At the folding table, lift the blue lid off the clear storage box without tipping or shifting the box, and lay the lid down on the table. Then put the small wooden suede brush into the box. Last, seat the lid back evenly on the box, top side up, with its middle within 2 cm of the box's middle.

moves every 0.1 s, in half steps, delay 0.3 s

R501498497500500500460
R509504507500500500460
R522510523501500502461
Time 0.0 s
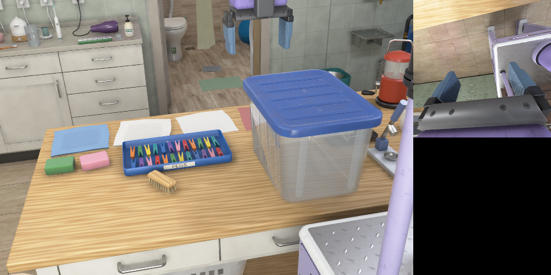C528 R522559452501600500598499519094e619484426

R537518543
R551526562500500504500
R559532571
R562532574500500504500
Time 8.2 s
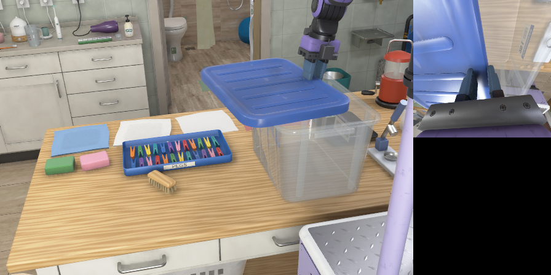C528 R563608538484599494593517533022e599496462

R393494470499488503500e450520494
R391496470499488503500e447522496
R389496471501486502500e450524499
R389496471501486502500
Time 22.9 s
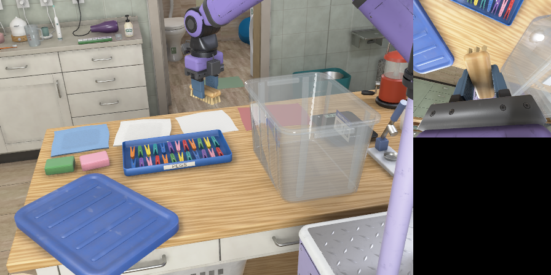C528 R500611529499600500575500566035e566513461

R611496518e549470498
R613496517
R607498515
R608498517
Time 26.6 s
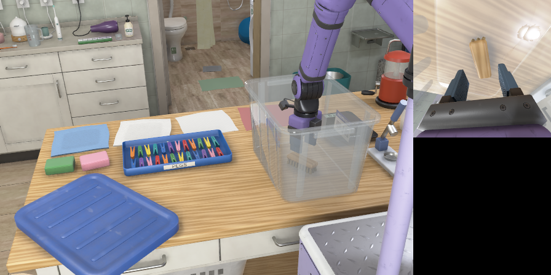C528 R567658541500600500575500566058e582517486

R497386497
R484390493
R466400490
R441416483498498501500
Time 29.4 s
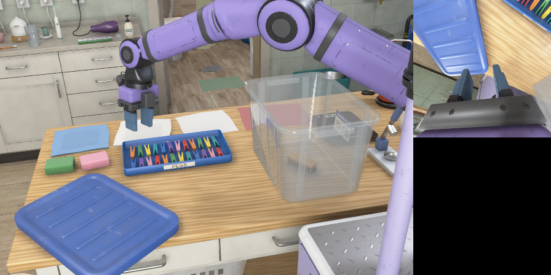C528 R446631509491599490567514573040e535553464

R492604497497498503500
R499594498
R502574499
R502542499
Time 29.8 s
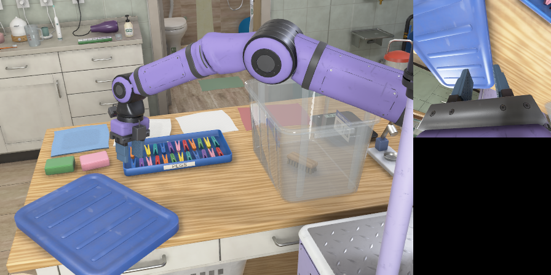C528 R440655508489599487565517574040e531570467

R503514501
hold
hold
R501512497
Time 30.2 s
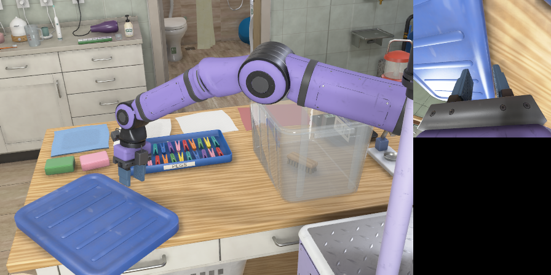C528 R440669508489598487565517574040e529577468

R501530497
R504538499
R502534499
R502530499
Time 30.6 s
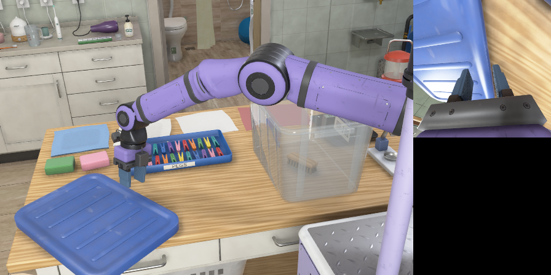C528 R440672508489598487565518574040e529579469

R502522499
R504512499
hold
R501502497502500499460
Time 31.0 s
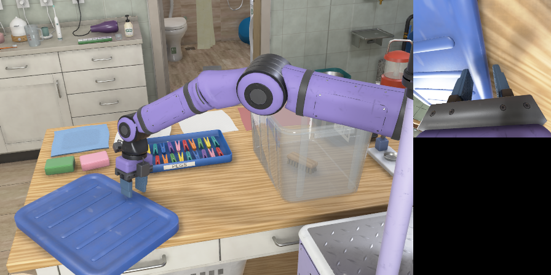C528 R440679508489598487565518574040e528584469

hold
hold
hold
hold
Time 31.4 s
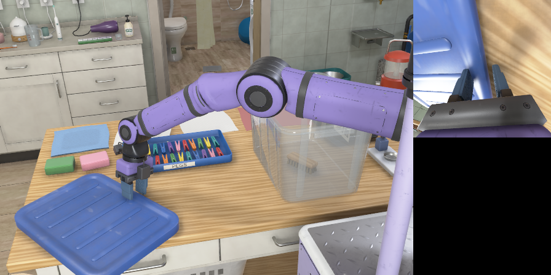C528 R440679508489598487565517574024e528584469

hold
R504494499
R504484499
R501470497
R500458496
R502436499497500503500e506458493
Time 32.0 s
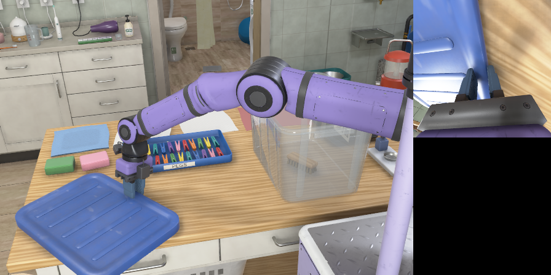C528 R440678508489599487565517574022e528583469

R502414499
R502396499
R503388497
R501384497
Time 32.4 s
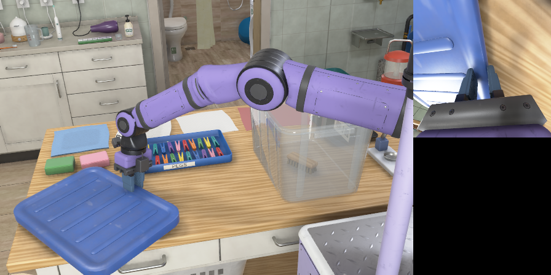C528 R440668508489599488565517574022e529575467

R501380497
R509384501
R519382503
R535388507497504503500
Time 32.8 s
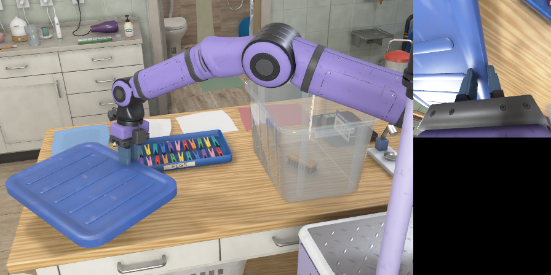C528 R440645508489599488565517574022e533561465

R551398510496508501500
R571412515498508501500
R585428520498510501500
R600448523499512503500e561412486
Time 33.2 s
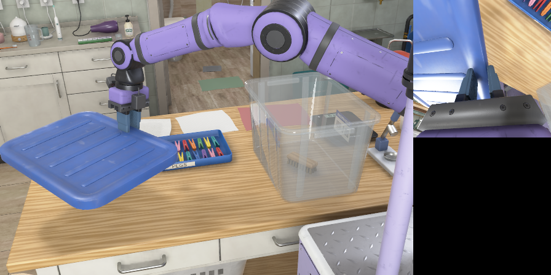C528 R445621509488598487566517573022e540545464

R607466524499512503500e561420486
R609480525498512501500e562430494
R613490528498514501500
R610496527498514501500
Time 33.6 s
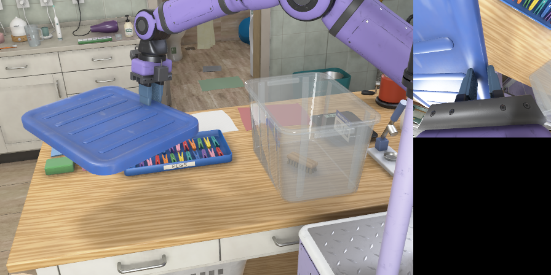C528 R464609514487598488572517567022e553525461

R609496525498512501500
R613496528498512501500
R612494526498512501500
R610494527498514501500
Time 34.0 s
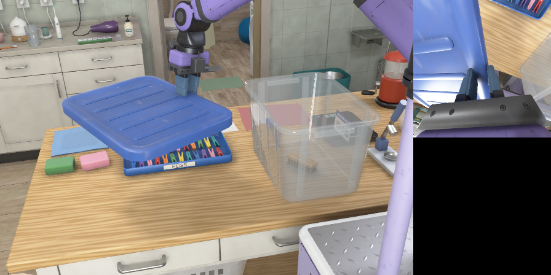C528 R488607520486599490578517560022e566513461

R609496525498514501500
R612496526501514502500
R607496526499512503500e547474498
R610496527498512501500
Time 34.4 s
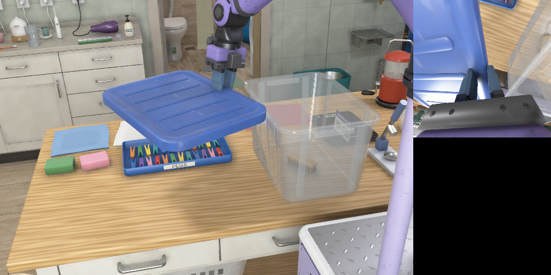C528 R512607526486599491584517552022e579505461

R610496527498514501500
R609496525501514502500
R612496526499514503500
R611496524498512501500
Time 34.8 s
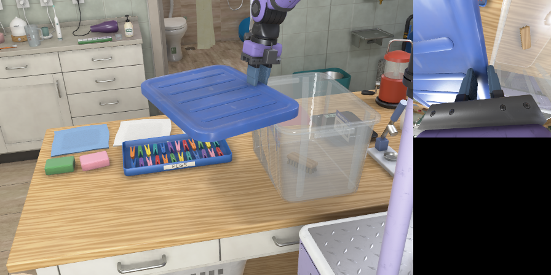C528 R535607532485599492588517544022e589500461

R609498525498512501500
R612496526501514502500
R610496527501514502500
R610496527498514501500e530496512
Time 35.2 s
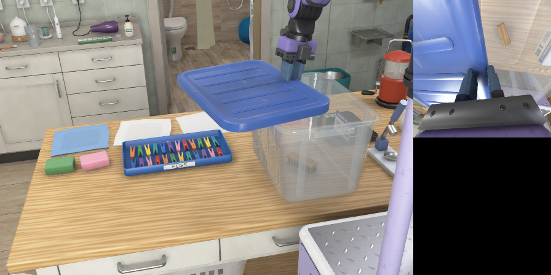C528 R562607539484599494592517534022e599496463

R607498526498512501500e525498514
R600508524501512502500
R588518521501510502500
R556530512501508502500
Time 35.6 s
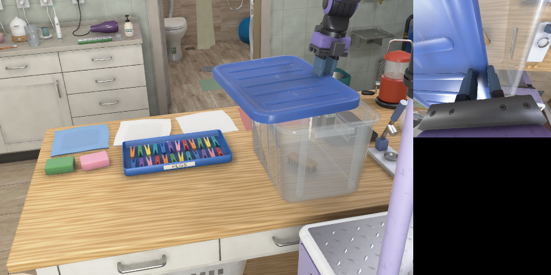C528 R586607546484599495595517525022e606495465

R523536504
R504524499
hold
R499496496499500503500
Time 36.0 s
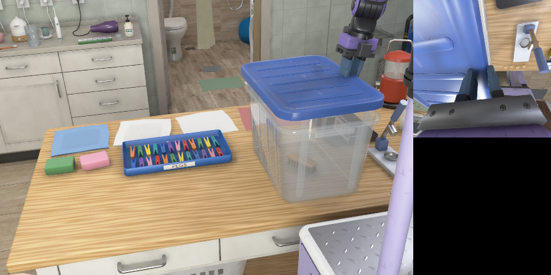C528 R599614549483599497597517519022e608497471

hold
hold
R494498496
R488500496
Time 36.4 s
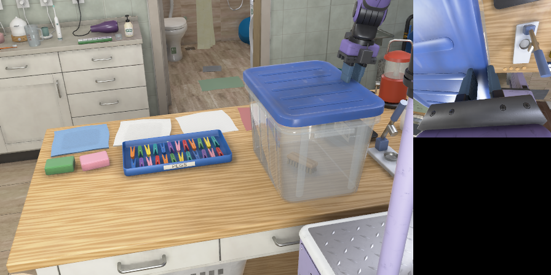C528 R599615549483599497597517519022e608497471

R490502496500500500500
R497502497501500497500
R501502497501500497500
R504502499
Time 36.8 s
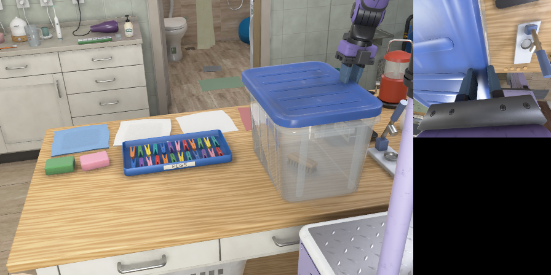C528 R597616549484599497597516519022e607498471

R506506500
R504510500501500504500
R502516499502500506500
R501518497501500508500
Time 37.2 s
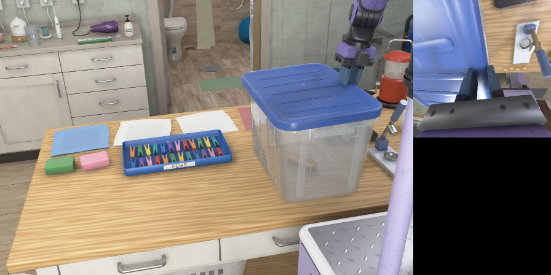C528 R598617549485599496597515519022e606498472

R499518498
hold
hold
R499506496
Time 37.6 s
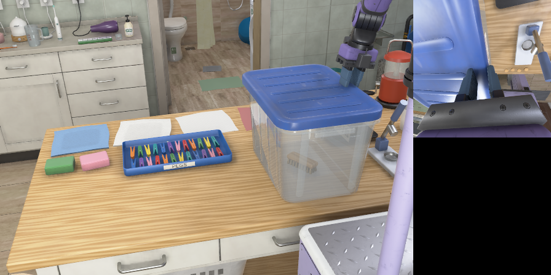C528 R598618549481598496596519519022e608499474

R499496496
R499484496
R499474498
R499478498
R499490498
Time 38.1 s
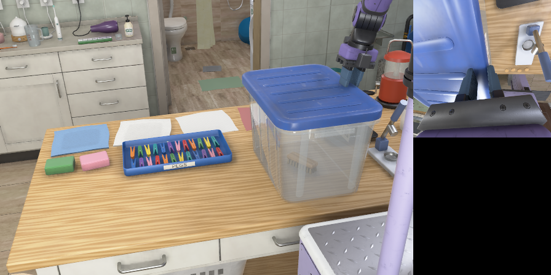C528 R598617549482598497596519519022e608498473

R499494496499500503500
hold
R500496496
R503498492
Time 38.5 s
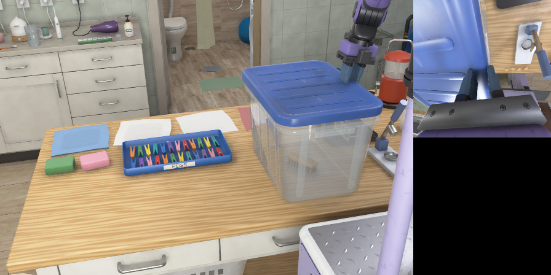C528 R598615549481598496596519519022e609497472

R504500488500502500500
R500500489501502497500
R498500494500500496500
R501502497
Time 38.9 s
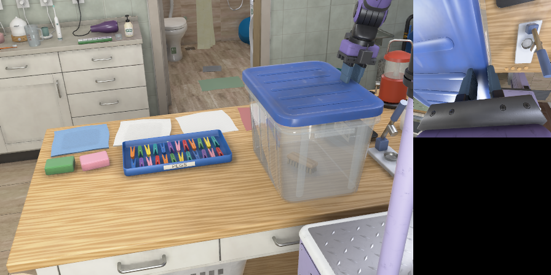C528 R599616547483598497597518518022e609497471

R506504500500500500500
R506506500501502504500
R506510498500502504500
R504514499499500507500
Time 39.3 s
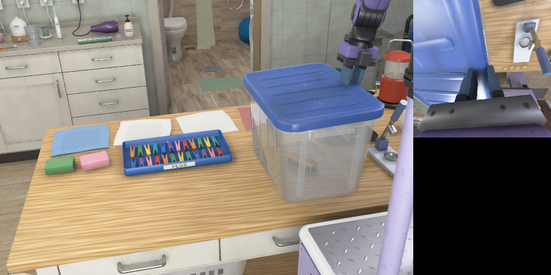C528 R599617547485599497597516519022e608497471

R502516499497500510500
R501510497
hold
hold
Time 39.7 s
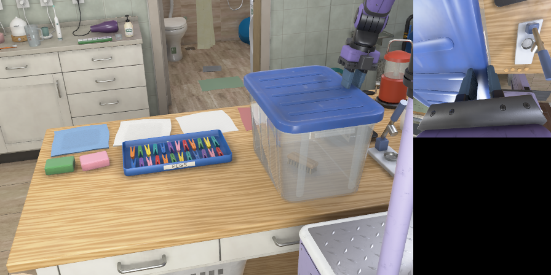C528 R599620547481598496596520519022e609498474

R501502497500500500518
hold
hold
hold
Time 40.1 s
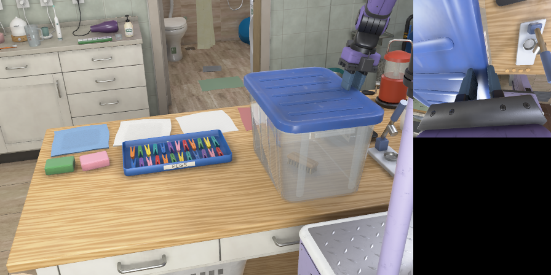C528 R599621547480598496596520519040e609498474

R499494498
R499478498
R494462496501500497500
R466458490501500493500
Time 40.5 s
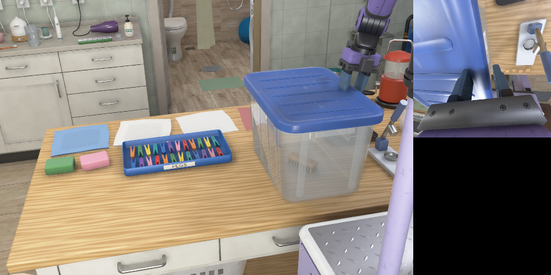C528 R599620547480598496596521518040e609498474

R434466486502500488500e464492465
R413482483503500486500e449500469
R404496480502500484500
R403502478502500484500
